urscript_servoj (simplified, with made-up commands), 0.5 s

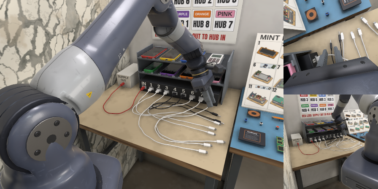R joints 34 67 56 -29 59 102, 501 -407 55, -22 -36 -91, -87 50 1, 24. Torso joints 520. Base. Camera -161 -204 471, 87 10 -49, 7 -100 -7
servoj([0.5880, 1.1639, 0.9844, -0.5106, 1.0353, 1.7730])
rq_move(200)
set_torso([0.520])
set_base([0.000, 0.000, 0.0000])

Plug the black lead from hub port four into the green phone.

servoj([0.6115, 1.1932, 0.9640, -0.5156, 1.0269, 1.7941])
